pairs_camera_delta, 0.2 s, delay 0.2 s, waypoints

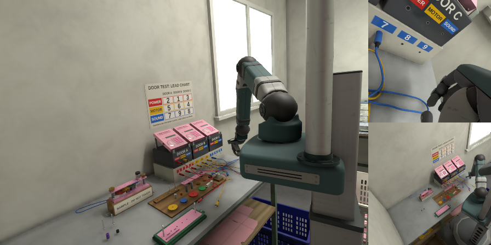R 341 216 1282, 17 96 23, -11 -21 97, 2, tips 17 34 107, 19 59 107, 6 43 71. Camera 527, -10 -98 -18

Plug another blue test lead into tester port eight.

position x=-51 y=+11 z=-84 rotation rx=+2.4 ry=-20.4 rz=-16.8 grip=+12 thumb thumb_x=+0 thumb_y=-6 thumb_z=+0 index index_x=-1 index_y=+8 index_z=+1 middle middle_x=+0 middle_y=+0 middle_z=+3
